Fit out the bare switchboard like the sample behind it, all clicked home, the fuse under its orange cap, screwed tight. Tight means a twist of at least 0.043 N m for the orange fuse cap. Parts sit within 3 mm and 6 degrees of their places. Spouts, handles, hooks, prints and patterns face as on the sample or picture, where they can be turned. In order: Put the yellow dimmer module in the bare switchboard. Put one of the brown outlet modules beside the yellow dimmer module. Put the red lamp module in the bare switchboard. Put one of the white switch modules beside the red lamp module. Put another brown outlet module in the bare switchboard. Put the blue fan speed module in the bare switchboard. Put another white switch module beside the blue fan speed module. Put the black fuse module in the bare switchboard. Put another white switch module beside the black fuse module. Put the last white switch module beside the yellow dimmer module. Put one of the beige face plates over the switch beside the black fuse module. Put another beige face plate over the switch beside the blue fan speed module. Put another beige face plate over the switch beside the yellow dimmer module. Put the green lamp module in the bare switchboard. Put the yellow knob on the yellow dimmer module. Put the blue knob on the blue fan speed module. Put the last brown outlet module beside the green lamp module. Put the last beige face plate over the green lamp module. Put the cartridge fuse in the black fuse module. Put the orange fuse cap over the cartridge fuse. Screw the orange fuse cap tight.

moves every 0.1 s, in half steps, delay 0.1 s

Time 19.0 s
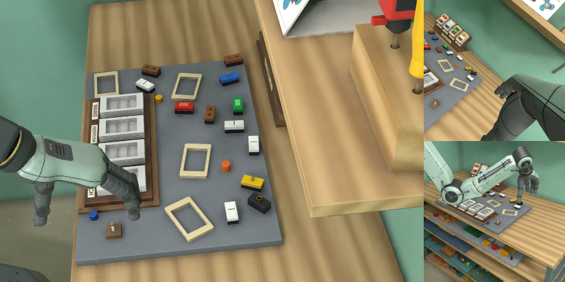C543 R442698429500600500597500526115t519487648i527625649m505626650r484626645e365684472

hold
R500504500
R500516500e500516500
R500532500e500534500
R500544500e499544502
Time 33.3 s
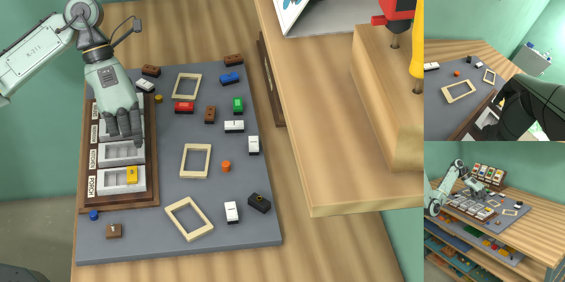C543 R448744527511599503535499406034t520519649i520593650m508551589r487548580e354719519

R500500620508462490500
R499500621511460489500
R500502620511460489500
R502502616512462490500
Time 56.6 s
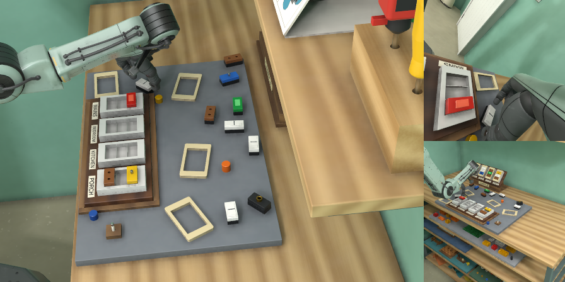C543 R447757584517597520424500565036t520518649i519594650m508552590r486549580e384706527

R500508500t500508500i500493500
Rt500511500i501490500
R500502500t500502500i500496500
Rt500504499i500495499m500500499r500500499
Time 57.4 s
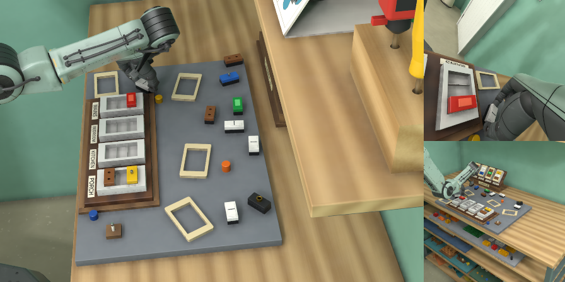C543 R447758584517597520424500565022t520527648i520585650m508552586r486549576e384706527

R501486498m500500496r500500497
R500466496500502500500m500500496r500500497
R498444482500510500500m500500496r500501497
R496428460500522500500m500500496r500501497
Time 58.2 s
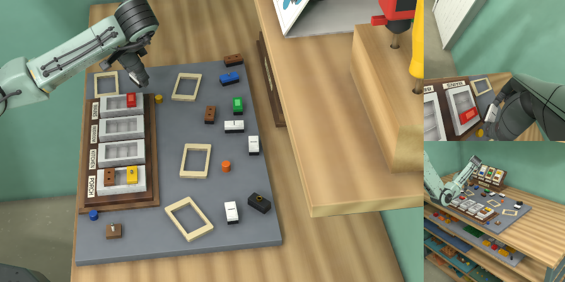C543 R446742568522596514446500584022t520527648i520585649m508553577r486550569e376711520

R492504407500552500500m500501499r500501498
R491506409497550501500
R491512426497540501500
R495524451500528500500
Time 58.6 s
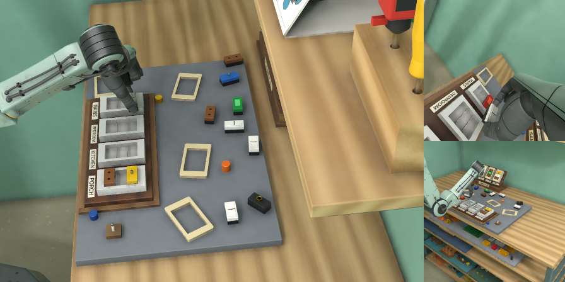C543 R444743547525597505482500598023t520527648i520585649m508554576r486551567e362717511

R499524474498516499500
R500512489
hold
hold
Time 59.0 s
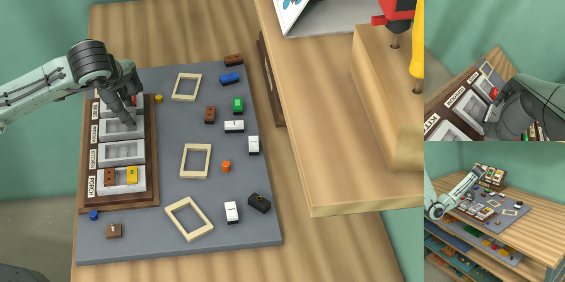C543 R443746542526597502492500600023t520527648i520585649m508554576r486551567e355719509

hold
R499502502501500498500
R499506502501502496500
R498512499501502496500
R498514499
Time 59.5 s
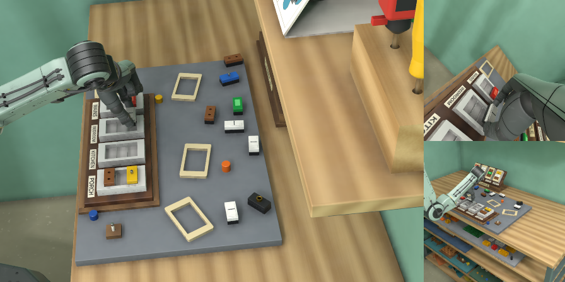C543 R443747542528596502492500600023t520527648i520585649m508554576r486551567e354719509

R500516500
R500516500
R500512500
R500508500
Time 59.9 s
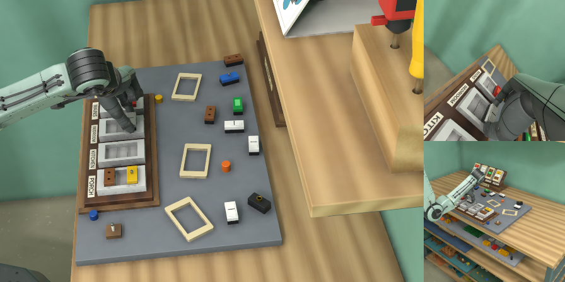C543 R443751542528596503492500600023t520527648i520585649m508554576r486551567e352719509

hold
hold
hold
Rt500506499i500494499
Rt499500500i500499500
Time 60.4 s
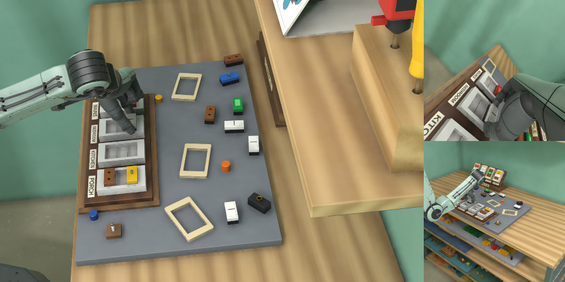C543 R443751542528596503492500600023t520527648i520585649m508554576r486551567e352719509

Rt500499500i500501500
hold
Rt500499500i500501500
Ri500501500
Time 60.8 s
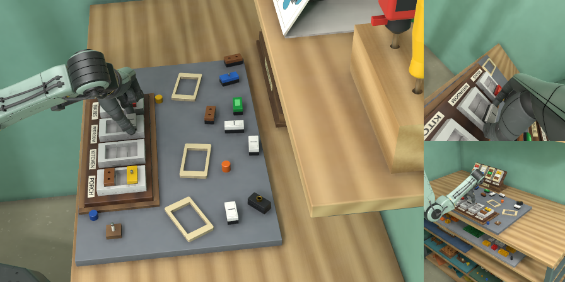C543 R443751542528596503492500600026t519526648i520587650m508554576r486551567e352719509

Rt500498500i500502500
hold
Rm500499502r500499502
Rt500498500m500499507r500498506
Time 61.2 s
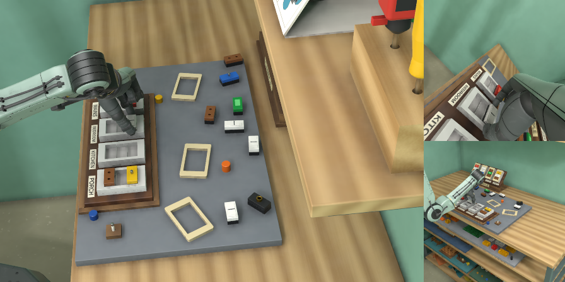C543 R443751542528596503492500600028t519524648i520589650m508554576r486551567e352719509

R500496500i500501500m500498509r500497508
R500486500m500499509r500498508
R502480501499500504500t500504500i499497500m500500508r500499508
R503482503498500512500t500508500i500494500r500500505
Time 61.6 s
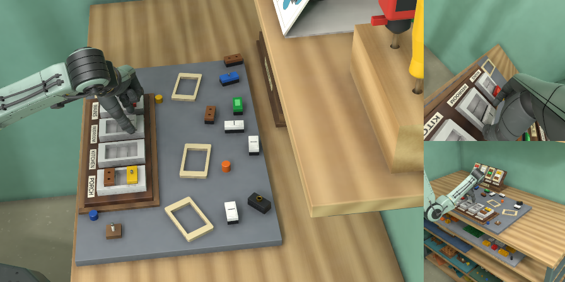C543 R443749542528596502493500600029t519523648i520589650m508552586r487548576e352719509

R505488504498500516500t500511500i500490500
R506494502499500519500t500510500i501489500
R506500500499500519500t500509500i501489500
R504500500497500518500t500499500i500499500
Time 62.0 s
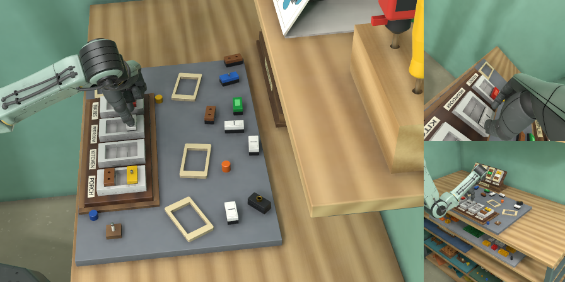C543 R444748543515599501493500600013t519534648i520579650m508552589r486548580e360718510

R504500500497500518500t501504499i501495499m500500498r500500498
R504500501499500519500t500499500i500499500m499500500r500501500
R502502501499500515500t500503500i500497500r500500501
R502502501500500506500t500502501i500498501m500500501r500500501
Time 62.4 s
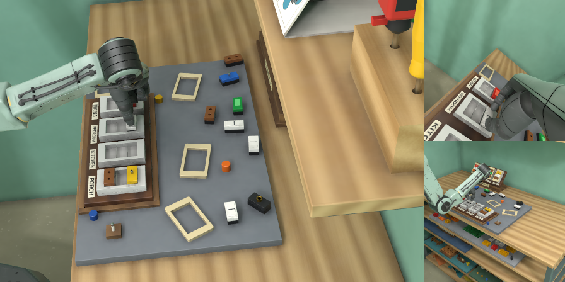C543 R444748543502600500492500600008t520536648i521574650m508552589r486549579e367715510

Rt500503500
Rt500501500i500499500
R500502500t500506498i501493498m500500498r500500498
R500506500t500499500i500499500m499500500r500499500
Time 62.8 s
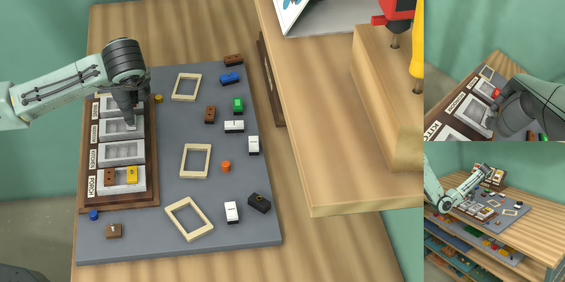C543 R444748543500600500492500600005t520539648i521572650m508553589r487548580e369715510

R500510500t500503499i501496499m500500499r500500499
R500516500t500504499i501496499m500500498r500501498
R500524500m500500496r500500497
R499532497r500500496
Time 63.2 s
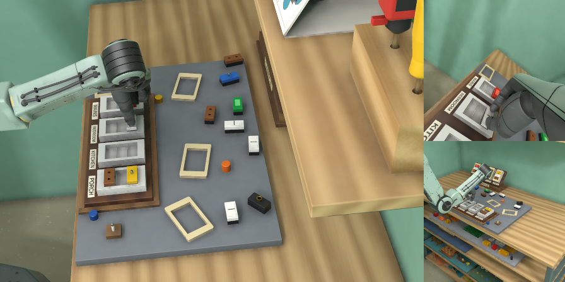C543 R444749543501600501493499600004t519539648i522570650m508553587r486549578e369715510

R499536497m500500496r500500497
R499540497
Rr500501498
hold
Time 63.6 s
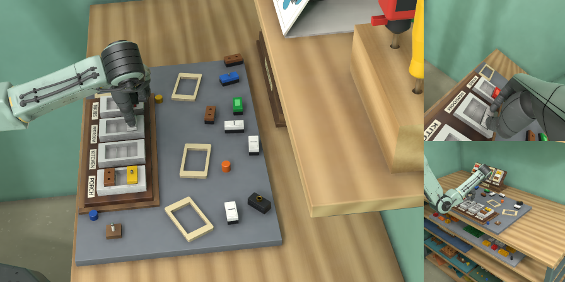C543 R444749543501600501492499600004t519539648i522570650m508553583r486549574e369715510

R500542500
hold
hold
R506510500t501503499i500498499r500500501
R520482503498502499500t500494501i499508501m500500502r500499503
